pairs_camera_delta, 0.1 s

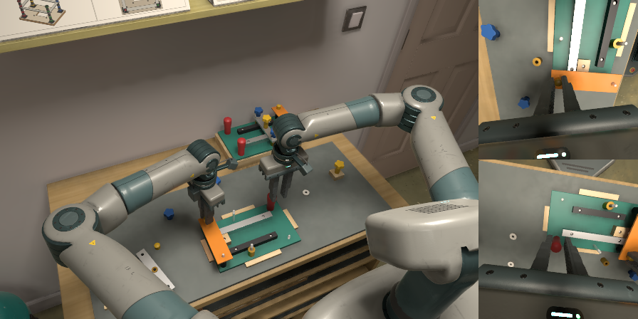R 118 107 1128, -3 69 72, -91 28 -30, 27. L -97 172 1114, -2 69 72, 60 59 -54, 16. Base. Camera 1014, 3 -69 -72

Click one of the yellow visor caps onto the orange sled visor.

R: position x=+0 y=+0 z=+0 rotation rx=+0.0 ry=+0.0 rz=+0.0 | L: position x=+0 y=+10 z=+10 rotation rx=-0.1 ry=-0.1 rz=+0.1 grip=-16 | base forward=+0 left=+0 turn_left=+0.0
